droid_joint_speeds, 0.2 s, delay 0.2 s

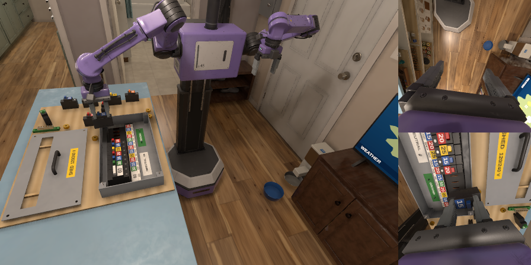R joints 132 -3 -65 112 72 -69 105, 326 -552 1002, 0 -1 -100, 10 -99 1, 39. L joints 148 65 67 137 -14 -116 108, 301 197 1135, 0 0 -100, 0 100 0, 94. Torso joints 765. Base. Camera 1115 -430 1562, -70 28 -66, 30 95 9

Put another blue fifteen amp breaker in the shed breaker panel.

[-0.01, -0.01, 0.08, 0.04, 0.04, 0.09, 0.01, 0.69, 0.01, 0.02, 0.00, 0.01, 0.00, -0.01, 0.00, 0.00, 0.000, 0.000, 0.000, 0.00]
